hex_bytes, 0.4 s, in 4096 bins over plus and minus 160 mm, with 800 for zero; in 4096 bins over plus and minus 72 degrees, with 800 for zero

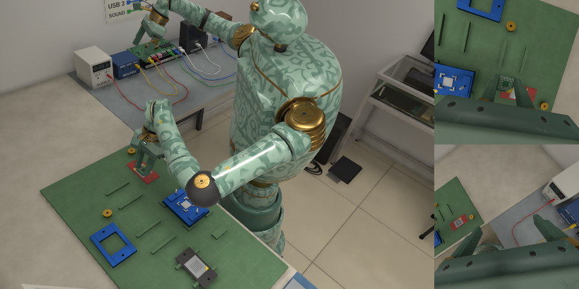R -203 637 1171, -45 87 -21, -41 1 91, 110. L -131 826 750, -21 95 -21, -74 -1 67, 34. Base. Camera 935, 9 68 73, 99 -13 0

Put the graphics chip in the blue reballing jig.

8008008008008008000006B348B7D268F7FFCA7C89800800800
